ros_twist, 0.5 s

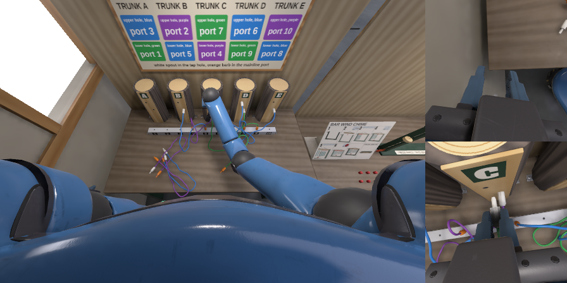R 674 7 1085, 49 -1 -87, 0 -100 1, 15. L 207 548 1098, 50 22 -84, -20 -91 -35, 36. Base. Head 0 62. Camera 95 0 1738, 47 0 -88, 0 -100 0

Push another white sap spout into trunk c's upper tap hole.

right_twist: {linear: {x: 0.045, y: 0.014, z: -0.014}, angular: {x: 0.00, y: 0.00, z: 0.00}}
right_gripper: {position: 0.000}
left_twist: {linear: {x: 0.000, y: 0.000, z: 0.000}, angular: {x: 0.00, y: 0.00, z: 0.00}}
left_gripper: {position: 0.036}
cmd_vel: {linear: {x: 0.000, y: 0.000}, angular: {z: 0.000}}
head: {pan: 0.00, tilt: 0.00}
